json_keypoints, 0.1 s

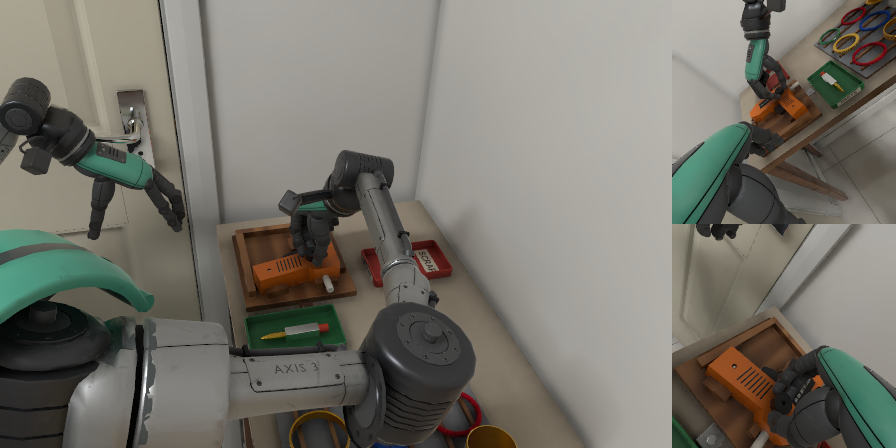R 561 -103 58, -2 -2 -100, 43 90 -2, 18, tips 16 30 124, 24 63 125, 6 64 125, -10 42 56, -22 41 51. L 392 96 129, 0 0 -100, -73 69 0, 96, tips 15 12 123, 21 -106 124, 4 -106 125, -13 -107 122, -28 -104 102. Base. Camera -71 -519 659, 70 41 -58, 53 -85 3
{"right": {"points": [563.3, -100.9, 177.9, 553.0, -120.0, 58.3, 569.5, -85.4, 57.5], "thumb": [15.8, 30.3, 124.0], "index": [23.9, 62.7, 124.9], "middle": [5.8, 64.4, 125.0], "ring": [-10.0, 41.8, 56.5], "little": [-21.9, 41.0, 51.4]}, "left": {"points": [391.7, 96.3, 248.7, 349.4, 136.2, 128.8, 433.7, 56.5, 128.7], "thumb": [15.0, 12.0, 123.1], "index": [21.1, -105.7, 124.2], "middle": [4.0, -106.2, 125.3], "ring": [-12.6, -106.9, 121.5], "little": [-28.2, -104.4, 102.2]}, "base": [0.0, 0.0, 0.000]}

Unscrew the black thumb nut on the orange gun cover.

{"right": {"points": [565.2, -101.7, 178.5, 563.9, -114.0, 58.6, 563.0, -90.7, 58.5], "thumb": [14.8, 41.4, 120.7], "index": [23.3, 58.4, 123.8], "middle": [5.8, 58.4, 123.0], "ring": [-10.0, 42.4, 55.9], "little": [-21.9, 42.0, 50.4]}, "left": {"points": [392.2, 96.3, 248.8, 349.9, 136.2, 128.8, 434.1, 56.4, 128.7]}}
